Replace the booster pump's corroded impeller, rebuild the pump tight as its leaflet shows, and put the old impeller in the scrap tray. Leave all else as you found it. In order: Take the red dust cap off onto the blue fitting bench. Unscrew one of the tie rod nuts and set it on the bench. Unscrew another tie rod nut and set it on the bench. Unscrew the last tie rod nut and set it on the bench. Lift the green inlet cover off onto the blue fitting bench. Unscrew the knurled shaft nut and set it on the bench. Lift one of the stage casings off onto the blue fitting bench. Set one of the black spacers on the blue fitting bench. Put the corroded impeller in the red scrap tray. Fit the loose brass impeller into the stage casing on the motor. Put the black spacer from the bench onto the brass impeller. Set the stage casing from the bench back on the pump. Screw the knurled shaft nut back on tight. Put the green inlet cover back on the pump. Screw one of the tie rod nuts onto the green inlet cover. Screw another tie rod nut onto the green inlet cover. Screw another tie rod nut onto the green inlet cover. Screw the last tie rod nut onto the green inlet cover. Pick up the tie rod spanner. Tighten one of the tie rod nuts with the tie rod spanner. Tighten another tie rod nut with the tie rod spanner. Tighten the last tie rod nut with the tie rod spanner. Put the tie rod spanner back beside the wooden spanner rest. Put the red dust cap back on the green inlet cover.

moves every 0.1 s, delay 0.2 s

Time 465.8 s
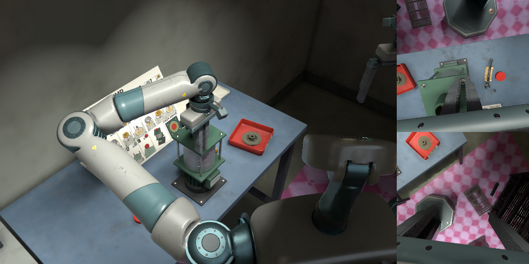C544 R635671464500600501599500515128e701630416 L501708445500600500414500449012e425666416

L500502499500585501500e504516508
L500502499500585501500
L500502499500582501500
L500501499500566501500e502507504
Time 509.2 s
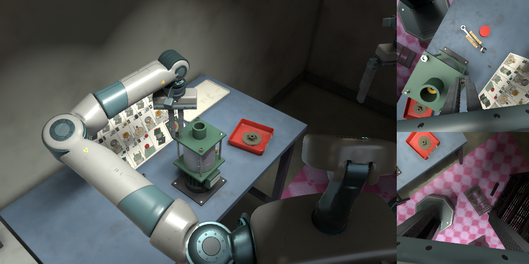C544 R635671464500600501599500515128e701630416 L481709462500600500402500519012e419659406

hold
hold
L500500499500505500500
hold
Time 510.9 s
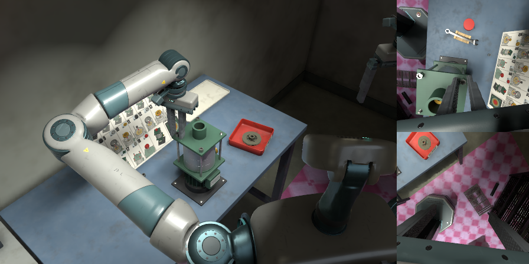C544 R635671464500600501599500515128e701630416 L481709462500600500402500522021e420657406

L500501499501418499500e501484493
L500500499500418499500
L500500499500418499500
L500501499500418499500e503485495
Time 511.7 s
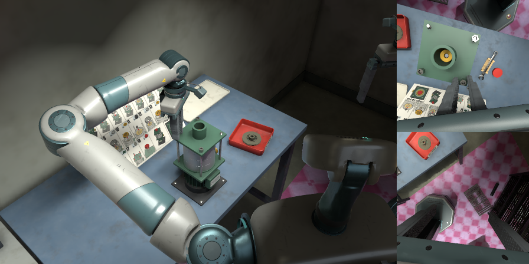C544 R635671464500600501599500515128e701630416 L481709462500600500502500400021e421648402

L500500499500422500500
L500501499500422500500
L500500499501421500500e503487495
L500501499500419500500
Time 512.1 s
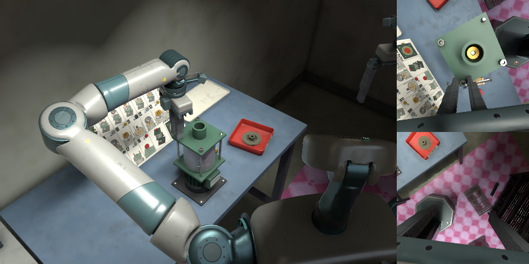C544 R635671464500600501599500515128e701630416 L481709462500600500567500426021e422645402

L500500499500418500500e505482494
L500500499500418499500
L500500499501418499500
L500500499501417500500e506482494
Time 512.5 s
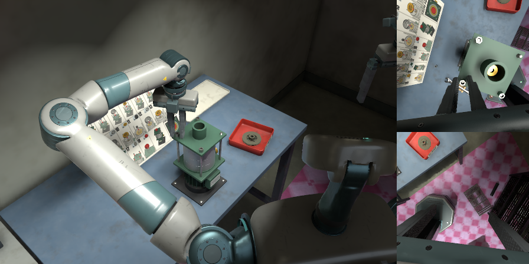C544 R635671464500600501599500515128e701630416 L481709462500600500599500511021e423640400

L500501498500416500500
L500501499500420500500e509479495
L500500499500427500479
L500500499500445500500
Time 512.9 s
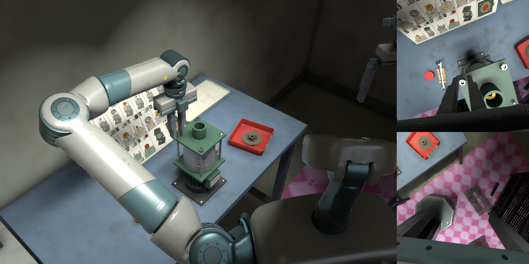C544 R635671464500600501599500515128e701630416 L481709462500600500557500582021e425635398

L500500500501466500500
hold
hold
L500500499500514500500
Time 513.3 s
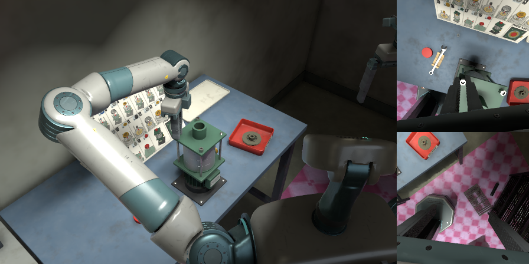C544 R635671464500600501599500515128e701630416 L481709462500600500523500597014e426632398

L500500499500539500500
L500500499500563500500e493515504
L500500499500577500500
L501500500500582500500
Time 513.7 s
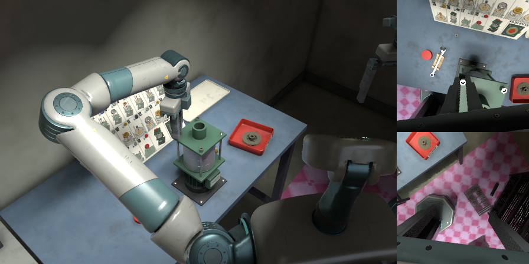C544 R635671464500600501599500515128e701630416 L481709462500600500549500587014e425634398

L501500500500583500500e493517505
L501500500500583500500
L501500500500583500500
L501500500500582500500e495515504
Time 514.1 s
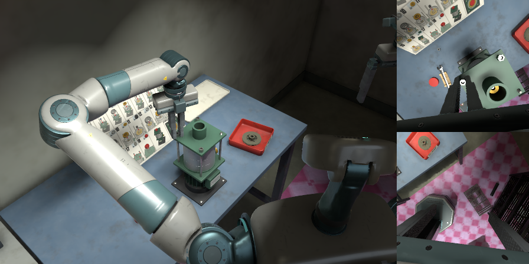C544 R635671464500600501599500515128e701630416 L481709461500600500598500521014e423639400

L501500500500582500500
L501500500501582500500
L501500500500583500500e496515505
L501500500500583500500
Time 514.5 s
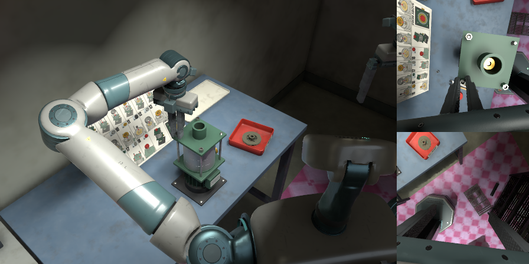C544 R635671464500600501599500515128e701630416 L481709461500600500580500440014e422644401

L501500500500582500500e497513504
L501500499500582500500
L501500499500582500500e497512503
L501500499500583500500
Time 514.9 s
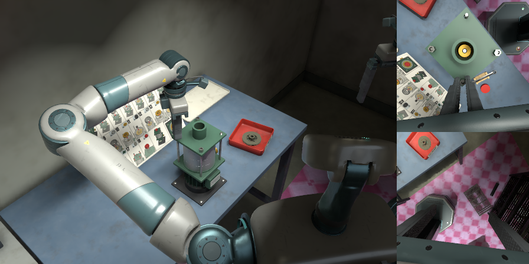C544 R635671464500600501599500515128e701630416 L481709462500600500497500400013e421649403

L501500499500583500500
L501500499500583500500e498512504
L501500499500582500500
L501500499500582500500
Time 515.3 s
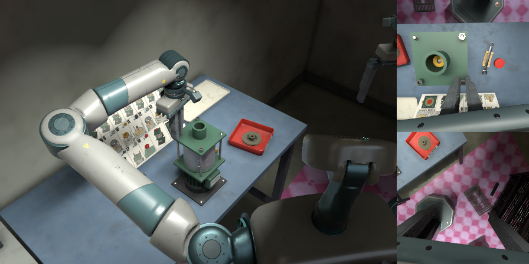C544 R635671464500600501599500515128e701630416 L481709462500600500422500437013e420653404

L501500499500582500500e500510505
L501500499500582500500
L501500499500577500500
L501500499500570500500
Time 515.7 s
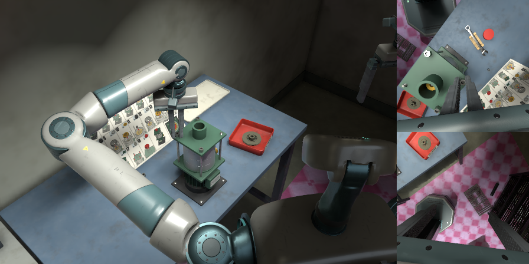C544 R635671464500600501599500515128e701630416 L481709462500600500400500507013e419657405

L501500499500552500500e500506503
L500500499501532500500
hold
hold
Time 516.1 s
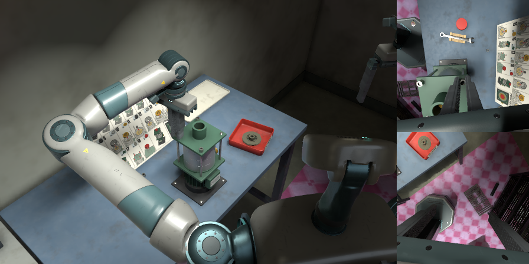C544 R635671464500600501599500515128e701630416 L481709462500600500423500563013e419659406

hold
hold
L500500499500500500510
L501500499500500500508
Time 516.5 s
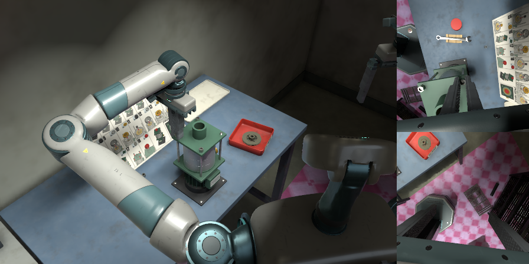C544 R635671464500600501599500515128e701630416 L481709462500600500426500567013e419659406

hold
hold
hold
L500501499500483500500
L500500499500460500500
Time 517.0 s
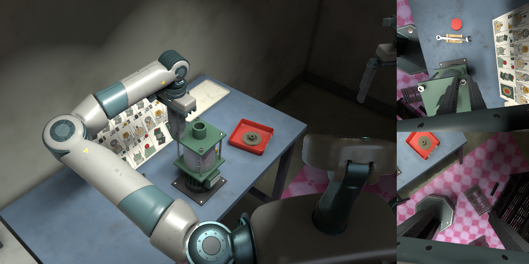C544 R635671464500600501599500515128e701630416 L481709462500600500426500567021e419659406

L500500499500438500500e501491497
L500500499500426500500
L500501499500420500500e501487495
L500501499500418499500
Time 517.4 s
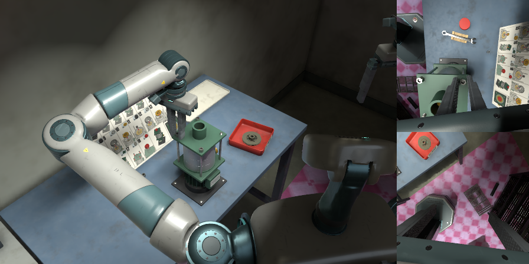C544 R635671464500600501599500515128e701630416 L481709462500600500403500524021e419657406

L500501499500418499500
L500500499500418499500e501487495
L500500499500418500500
L500500499500418500500
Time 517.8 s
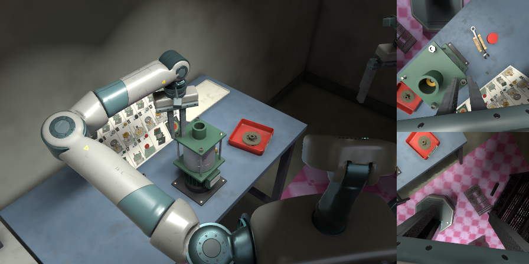C544 R635671464500600501599500515128e701630416 L481709462500600500418500443021e420654404

L500500499500418500500e502485495
L500501499500417499500
L500500499501417499500
L500500499500417499500e503484494
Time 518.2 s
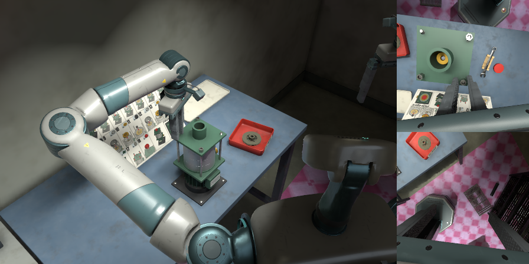C544 R635671464500600501599500515128e701630416 L481709462500600500489500401021e421650403

L500500499500418500500
L500501499500418500500
L500501499500418500500e504484495
L500500499501418500500
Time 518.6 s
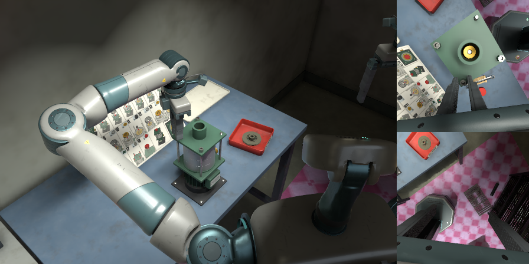C544 R635671464500600501599500515128e701630416 L481709462500600500568500426021e422645402

L500500499501418500500
L500500499501418499500e505483494
L500501498500417499500
L500500499500416499500
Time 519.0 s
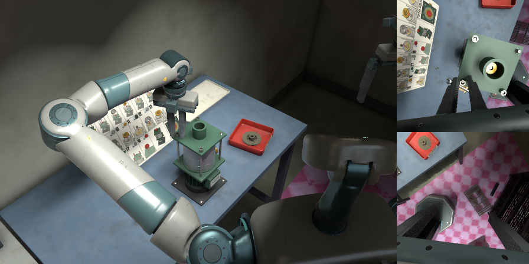C544 R635671464500600501599500515128e701630416 L481709462500600500600500503021e423641400

L500500499500416500500e508481495
L500500499500421500500
L500500499500429500479
L500501499500447500500e507486496
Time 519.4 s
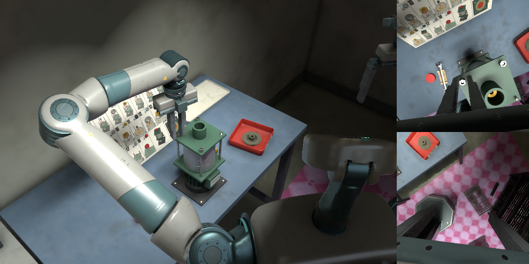C544 R635671464500600501599500515128e701630416 L481709462500600500563500578021e425635399

hold
L500500500500485500500
hold
L500500499500516500500
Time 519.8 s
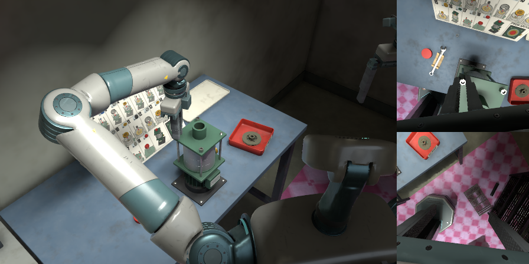C544 R635671464500600501599500515128e701630416 L481709462500600500523500597014e426632397

L500501499500542500500
L500501499500564500500e493515505
L500501500500576500500
L500501500500581500500
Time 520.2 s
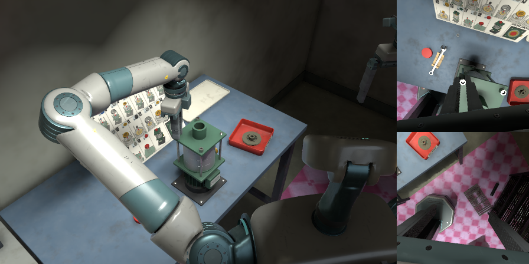C544 R635671464500600501599500515128e701630416 L481709461500600500550500587014e425635398

L500501500500582500500e493518505
L500501500501583500500
L500501500501583500500
L501501500501583500500e495516505
